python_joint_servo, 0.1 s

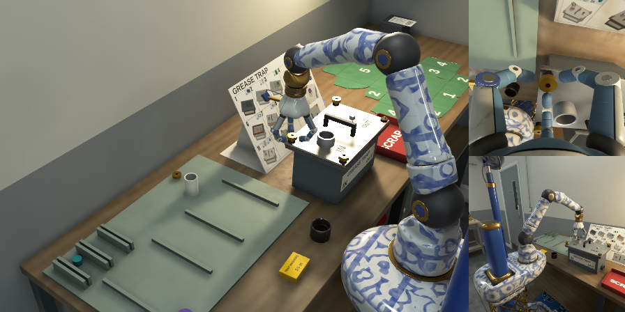R joints 23 28 7 91 -3 61 96, 527 -145 184, 0 1 -100, -36 -93 -1, 42, tips 0 -29 133, 25 14 133, -25 15 133. Torso joints 577. Base. Camera -135 978 1057, 50 -64 -59, -79 -61 -1
arm.servo_j([0.394, 0.482, 0.122, 1.595, -0.057, 1.068, 1.683])
arm.gripper.move(0.042)
arm.move_thumb(0.000, -0.029, 0.133)
arm.move_index(0.025, 0.014, 0.133)
arm.move_middle(-0.025, 0.015, 0.133)
torso.move(0.577)
base.move(0.000, 0.000, 0.000)

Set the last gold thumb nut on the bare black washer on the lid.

arm.servo_j([0.353, 0.441, 0.136, 1.587, -0.056, 1.081, 1.701])
arm.gripper.move(0.068)
arm.move_thumb(0.000, -0.043, 0.146)
arm.move_index(0.039, 0.022, 0.146)
arm.move_middle(-0.036, 0.021, 0.144)
